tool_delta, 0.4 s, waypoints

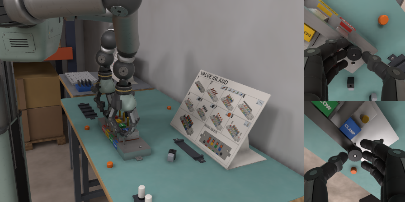R -91 440 950, 0 100 0, 97 0 -23, 25, tips 0 -21 145, 23 19 147, 0 21 147, -23 19 147. L -190 442 1160, 0 100 0, -87 0 49, 26, tips 0 22 145, 23 -19 146, 0 -21 147, -23 -19 147. Base. Camera 534, 1 32 95, 100 -4 0

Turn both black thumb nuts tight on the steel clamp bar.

R500499500500500534484t500508497i500497499m500494498r500497499 L499501500500500533484t500495500i500505499m500507499r500507500 B500500500
